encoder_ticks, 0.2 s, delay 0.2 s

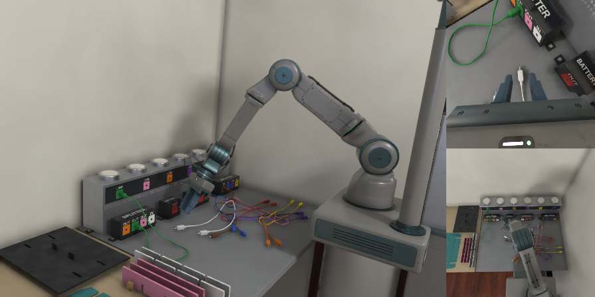R joints -20 49 -2 102 77 22 -116, 598 269 76, 24 45 -86, 89 -45 1, 30. Torso joints 586. Camera -155 1229 573, 53 -82 -22, -83 -55 8
1815,2607,2027,3209,2929,2303,734,30,586

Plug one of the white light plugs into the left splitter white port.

1825,2614,2032,3210,2929,2308,711,30,586
